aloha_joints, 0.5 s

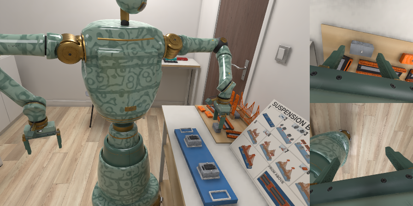R joints -6 100 -58 137 41 -47 85, 152 -398 790, 0 0 -100, 0 -100 0, 110. L joints 54 94 -82 121 91 -69 -59, 293 450 840, 0 0 -100, -93 36 0, 76. Torso joints 327. Base. Camera 965 -250 1376, -81 38 -44, 40 92 5
[0.945, 1.643, -1.432, 2.117, 1.596, -1.209, -1.038, 0.69, -0.098, 1.754, -1.013, 2.395, 0.723, -0.819, 1.481, 1.00, 0.327, 0.000, 0.000, 0.000]

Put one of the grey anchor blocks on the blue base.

[0.900, 1.588, -1.468, 2.066, 1.507, -1.134, -1.016, 0.69, -0.098, 1.754, -1.013, 2.395, 0.723, -0.819, 1.481, 1.00, 0.327, 0.000, 0.000, 0.000]
